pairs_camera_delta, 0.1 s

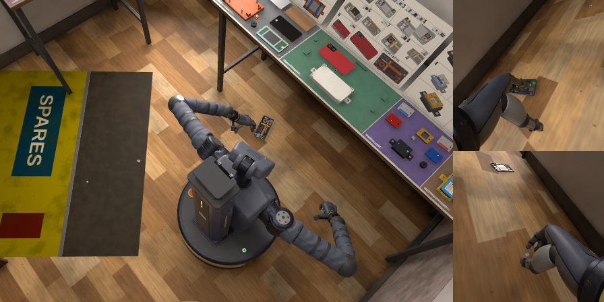R 519 334 2118, -15 38 91, 12 -91 40, 11, tips 15 29 124, 15 65 125, 6 44 74, -10 40 66, -22 39 59. L 107 -120 2288, -2 50 87, -99 11 -8, 90, tips 15 6 124, 21 -97 127, 4 -101 125, -13 -102 122, -28 -101 104. Base. Camera 2164, 4 -40 -92

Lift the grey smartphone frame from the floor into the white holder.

R: position x=+11 y=-1 z=+20 rotation rx=+0.7 ry=-3.2 rz=-9.8 grip=+1 thumb thumb_x=+0 thumb_y=+0 thumb_z=+0 index index_x=+0 index_y=+0 index_z=+0 middle middle_x=+0 middle_y=+0 middle_z=+0 ring ring_x=+0 ring_y=+0 ring_z=+0 little little_x=+0 little_y=+0 little_z=+0 | L: position x=+23 y=-8 z=+17 rotation rx=+1.2 ry=+2.5 rz=+5.4 grip=+1 thumb thumb_x=+0 thumb_y=+1 thumb_z=+0 index index_x=+0 index_y=-5 index_z=-1 middle middle_x=+0 middle_y=+0 middle_z=+0 ring ring_x=+0 ring_y=+0 ring_z=+0 little little_x=+0 little_y=+0 little_z=+0 | base forward=+0 left=+0 turn_left=+0.0
